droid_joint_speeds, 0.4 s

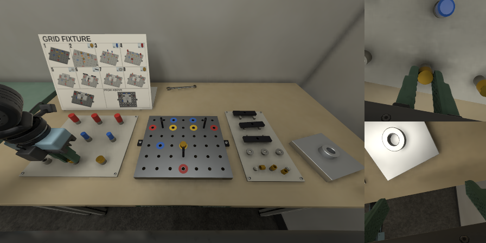R joints 69 116 -31 117 113 -89 12, 321 -522 135, -1 1 -100, 0 -100 -1, 110. L joints 139 78 -105 131 94 -89 52, 382 346 29, 0 0 -100, 0 -100 0, 20. Torso joints 341. Base. Head 0 48. Camera 215 0 384, 67 0 -74, 0 -100 0

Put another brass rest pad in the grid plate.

[0.00, 0.00, 0.00, 0.00, 0.00, 0.00, 0.00, 0.00, 0.10, -0.01, 0.12, -0.02, 0.16, -0.15, 0.00, 0.90, 0.000, 0.000, 0.000, 0.000, 0.00, 0.00]
